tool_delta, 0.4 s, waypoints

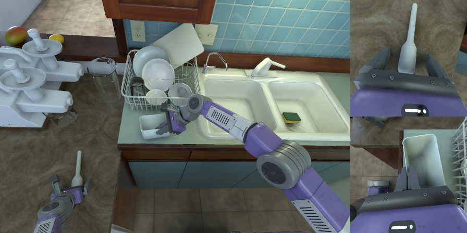R -11 666 379, -62 78 -5, -19 -9 98, 7. L -350 824 191, -15 78 61, 97 0 24, 94. Camera 1721, 7 82 56, 100 -8 0

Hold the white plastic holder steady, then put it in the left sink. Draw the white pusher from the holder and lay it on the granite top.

R510501475500500500493 L524499434500500500500
